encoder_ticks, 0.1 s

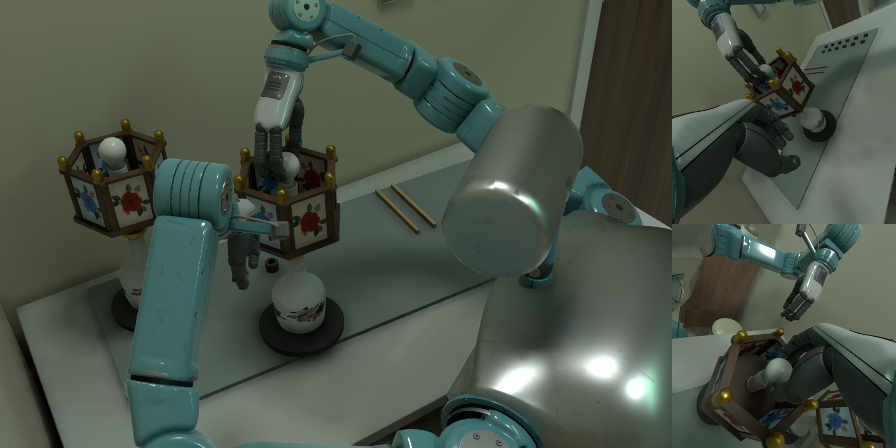R joints 134 14 -71 52 123 -99 -40, 563 -54 348, 0 -3 -100, -8 100 -3, 35, tips 15 22 124, 24 72 126, 7 72 125. L joints 121 42 -54 101 106 -94 8, 499 140 313, 0 0 -100, -50 87 0, 24, tips 15 -27 124, 24 -66 125, 6 -66 125. Torso joints 115. Base. Camera 2 682 927, 43 -67 -60, -86 -51 -5
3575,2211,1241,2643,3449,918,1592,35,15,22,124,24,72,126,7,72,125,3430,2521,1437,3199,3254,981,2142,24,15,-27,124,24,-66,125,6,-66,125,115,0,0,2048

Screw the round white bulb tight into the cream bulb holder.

3619,2307,1171,2841,3388,1071,1915,20,16,35,122,23,64,125,6,64,123,3431,2521,1437,3198,3255,980,2142,24,15,-27,124,24,-66,125,6,-67,125,115,0,0,2048
